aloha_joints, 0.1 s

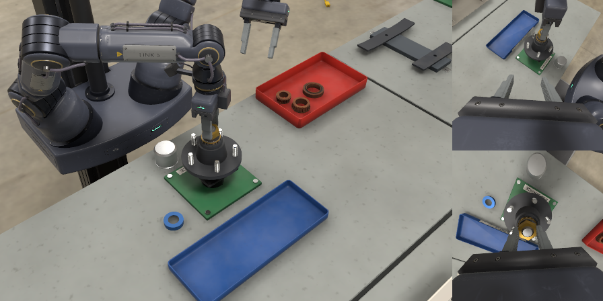R joints -19 44 32 73 -36 85 21, 465 41 188, 0 0 -100, -55 84 0, 36. L joints -65 -23 -59 104 -7 66 125, 392 251 271, 34 -54 -77, -85 -53 0, 58. Torso joints 493. Base. Camera 1170 -498 994, -55 45 -70, 64 76 -1
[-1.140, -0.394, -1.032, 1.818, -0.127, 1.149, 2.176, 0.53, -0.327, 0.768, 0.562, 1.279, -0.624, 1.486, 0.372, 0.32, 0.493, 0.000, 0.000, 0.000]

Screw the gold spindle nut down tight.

[-1.139, -0.395, -1.031, 1.819, -0.128, 1.149, 2.176, 0.53, -0.384, 0.743, 0.453, 1.285, -0.556, 1.458, 0.846, 0.00, 0.493, 0.000, 0.000, 0.000]
